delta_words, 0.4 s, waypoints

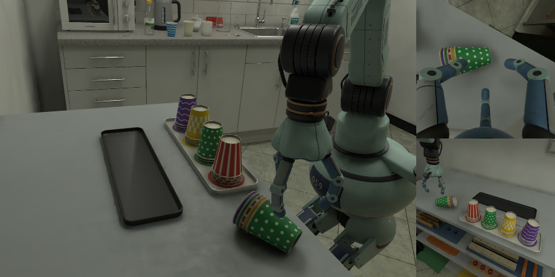R 176 338 472, 7 100 -7, 29 -8 -95, 77, tips 0 -46 147, 41 24 147, -40 23 147. Base. Camera 1306, 3 44 90, 100 -7 0

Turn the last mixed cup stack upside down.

R right 15 near 15 tipaway 19 ccw 11 tipleft 20 close 6t500503500i496498500m504498500 B500500500
